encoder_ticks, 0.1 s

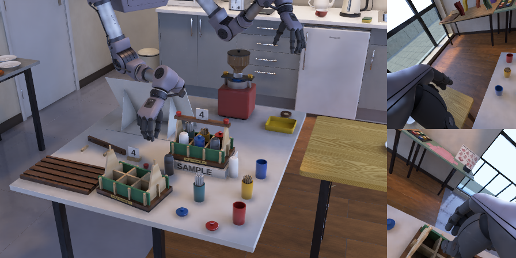R joints 10 -10 81 -49 -79 78, 491 -307 250, 5 -6 -100, 29 -95 7, 16, tips 15 31 124, 22 62 125, 5 62 125, -11 40 66, -27 38 60. L joints 31 21 103 34 -100 5, 573 328 477, -9 -16 -98, -98 16 7, 96, tips 15 12 123, 26 -105 124, 5 -106 125, -16 -106 122, -40 -102 103. Torso joints 678. Base. Camera 1625 -1127 966, -67 60 -44, 67 74 -1
2158,1938,2971,1490,1147,2940,16,15,31,124,22,62,125,5,62,125,-11,40,66,-27,38,60,2401,2281,3221,2434,912,2104,96,15,12,123,26,-105,124,5,-106,125,-16,-106,122,-40,-102,103,678,0,0,2048

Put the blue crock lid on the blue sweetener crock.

2159,1938,2971,1490,1147,2940,16,15,32,124,22,62,125,5,62,125,-12,40,65,-27,38,60,2402,2281,3221,2434,912,2104,96,15,12,123,26,-105,124,5,-106,125,-16,-106,122,-40,-102,103,678,3,4,2042
